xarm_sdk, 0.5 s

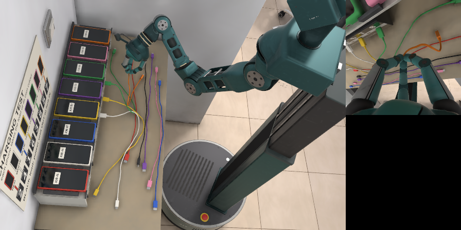R 538 -9 100, 13 23 -97, -47 -85 -26, 0, tips 0 -7 154, 8 4 154, -7 4 154. Base. Camera 205 733 1228, 7 -49 -87, -89 -41 17
arm.set_servo_cartesian([538.0, -8.7, 99.5, -165.0, -0.1, -29.0])
arm.set_gripper_position(0)
arm.move_thumb(0.0, -7.2, 154.3)
arm.move_index(7.7, 4.4, 154.0)
arm.move_middle(-6.5, 3.8, 154.3)
base.move(0.0, 0.0, 0.0)

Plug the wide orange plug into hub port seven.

arm.set_servo_cartesian([502.5, 23.7, 47.4, -165.1, -0.1, -28.9])
arm.move_thumb(0.0, 4.5, 148.5)
arm.move_index(-4.4, -3.0, 146.7)
arm.move_middle(5.8, -3.8, 146.3)
base.move(-0.1, 0.0, 0.0)
